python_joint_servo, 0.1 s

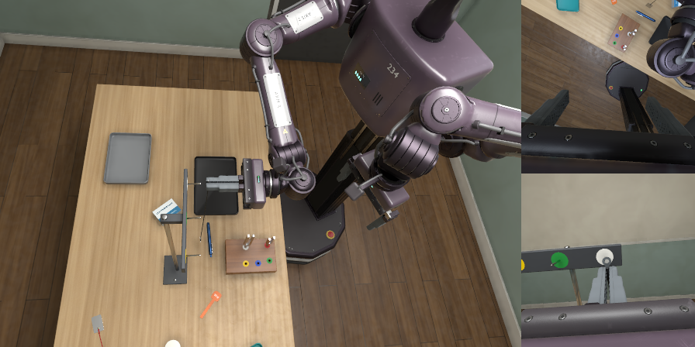R joints 85 -4 -112 80 18 -108 94, 610 73 548, 92 -39 0, -39 -92 1, 4. L joints -1 139 29 125 -73 53 147, 360 263 637, 0 0 -100, 0 -100 0, 110. Torso joints 945. Base. Camera 768 369 1298, -33 -33 -89, -88 45 16
right.servo_j([1.486, -0.069, -1.949, 1.401, 0.307, -1.880, 1.645])
right.gripper.move(0.004)
left.servo_j([-0.014, 2.425, 0.512, 2.180, -1.271, 0.918, 2.572])
left.gripper.move(0.110)
torso.move(0.945)
base.move(0.000, 0.000, 0.000)

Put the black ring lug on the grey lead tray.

right.servo_j([1.517, -0.022, -1.946, 1.488, 0.310, -1.914, 1.640])
right.gripper.move(0.000)
left.servo_j([-0.015, 2.427, 0.513, 2.180, -1.271, 0.919, 2.574])
